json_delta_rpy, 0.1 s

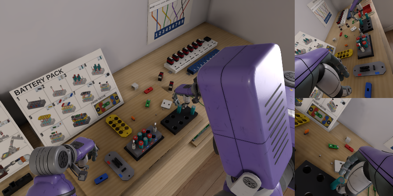R 483 -283 93, 0 0 -100, 100 0 0, 19, tips 15 30 125, 23 64 125, 7 64 126, -10 40 66. L 486 207 184, 0 0 -100, -46 89 0, 19, tips 15 -30 124, 24 -63 125, 6 -64 125, -10 -40 66. Base. Camera 108 333 889, 47 -49 -73, -70 -71 3

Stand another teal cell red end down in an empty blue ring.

{"right": {"position": {"x": 0.0, "y": 0.1, "z": -0.4}, "grip": 0.09, "thumb": {"thumb_x": -0.5, "thumb_y": 2.2, "thumb_z": 0.0}, "index": {"index_x": 0.0, "index_y": -2.1, "index_z": 0.0}, "middle": {"middle_x": 0.0, "middle_y": -2.6, "middle_z": 0.0}}}
